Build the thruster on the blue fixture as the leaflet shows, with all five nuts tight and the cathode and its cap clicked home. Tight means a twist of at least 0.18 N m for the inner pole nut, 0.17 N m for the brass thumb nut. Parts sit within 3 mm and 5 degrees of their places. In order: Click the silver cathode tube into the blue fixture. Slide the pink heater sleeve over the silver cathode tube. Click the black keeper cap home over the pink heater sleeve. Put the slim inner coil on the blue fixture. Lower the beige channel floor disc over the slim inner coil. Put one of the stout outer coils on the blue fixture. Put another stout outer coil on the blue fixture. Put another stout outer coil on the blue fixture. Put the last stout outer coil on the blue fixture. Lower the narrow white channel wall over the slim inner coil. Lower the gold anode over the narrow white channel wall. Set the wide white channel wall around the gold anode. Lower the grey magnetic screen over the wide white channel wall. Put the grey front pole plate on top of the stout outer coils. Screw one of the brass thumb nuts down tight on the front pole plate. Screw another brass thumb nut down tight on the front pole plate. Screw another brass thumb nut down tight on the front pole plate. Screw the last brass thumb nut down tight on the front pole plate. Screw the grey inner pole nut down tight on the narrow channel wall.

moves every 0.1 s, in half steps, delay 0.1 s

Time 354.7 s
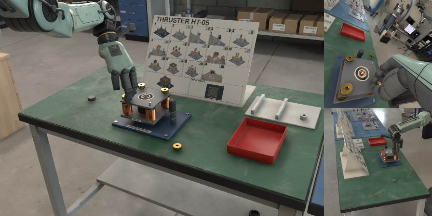C529 R466615489501600501552500415013t526542647i531567647m509582651r486552568e423540430

R490502490497426501500t493489502i500516503m499500499r500497508
R496502495500420500500t497496501i499511502m499497500r500499506
R499502497500428500500i499501501m500496500r500499504
R501500498501458498500t500502500i500496500r500500503
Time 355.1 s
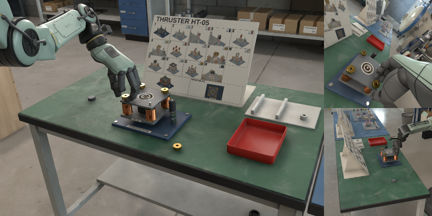C529 R464615488500600500590500456035t519530649i531586650m508583650r486549577e417553412

hold
Rt500501500r500500501
R498502499
Rt500502500i500497500m500497500
